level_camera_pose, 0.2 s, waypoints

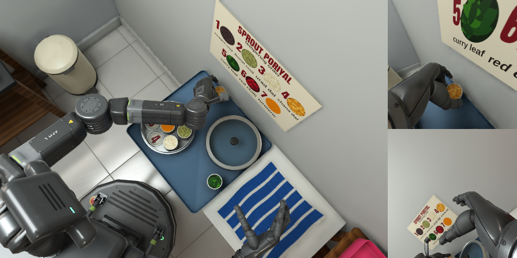R 178 764 -32, -13 -13 98, 97 -23 10, 96, tips 15 -12 123, 21 106 124, 4 106 125, -13 107 122, -28 104 102. L 99 980 378, 56 81 18, 31 0 -95, 42, tips 15 -8 124, 15 -86 125, 6 -44 74, -10 -40 66, -22 -39 59. Camera 1064, 1 97 23, 100 -1 0
R545691242487487598597477510096t500500500i500500500m500500500r500500500l500500500 L525745345556581518531500405042t500500500i500500500m500500500r500500500l500500500

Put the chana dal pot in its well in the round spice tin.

R544691242487487598597477510096 L525750344556581518530500405045t500502500i500498500
